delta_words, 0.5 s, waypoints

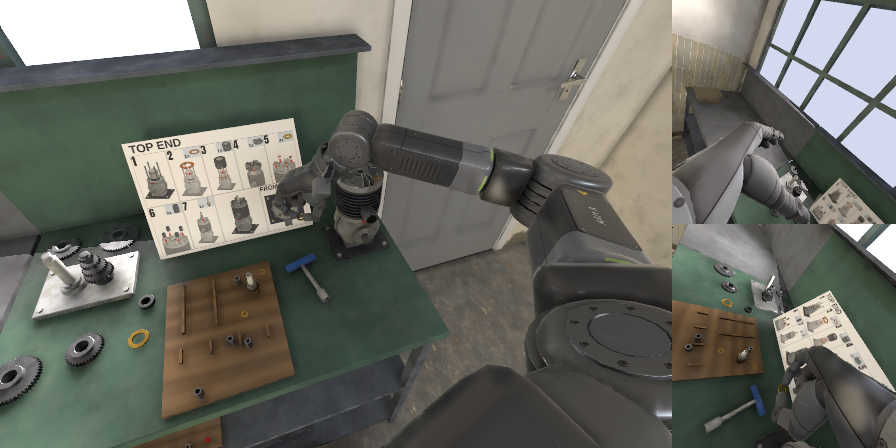R -73 460 470, 1 100 0, -95 1 33, 4, tips 18 32 107, 19 59 108, 7 44 64, -10 43 57, -22 41 52. L -454 42 -33, 7 43 90, 100 3 -9, 96, tips 15 12 123, 21 -106 124, 4 -106 125, -13 -107 122, -28 -104 102. Base. Head -34 45. Camera 1474, 0 71 70, 100 0 0

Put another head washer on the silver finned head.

R right 57 up 33 away 101 cw 1 close 4t501503498i501495498m500500500r500500500l500500500 L right 0 tipaway 0 B500500500 E500500
